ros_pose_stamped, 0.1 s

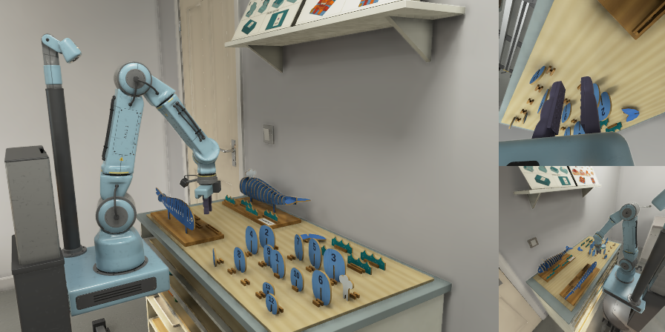R 359 -26 960, 1 -1 -100, 65 76 0, 22. Base. Camera -175 -1259 1362, 48 85 -19, 87 -50 -2
pose: {position: {x: 0.3593, y: -0.0257, z: 0.9600}, orientation: {x: 0.349, y: 0.937, z: -0.001, w: 0.005}}
gripper: {position: 0.0220}
base: {forward: 0.0000, left: 0.0000, turn_left: 0.000}

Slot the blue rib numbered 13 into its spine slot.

pose: {position: {x: 0.3610, y: -0.0817, z: 0.9550}, orientation: {x: 0.385, y: 0.923, z: -0.001, w: 0.004}}
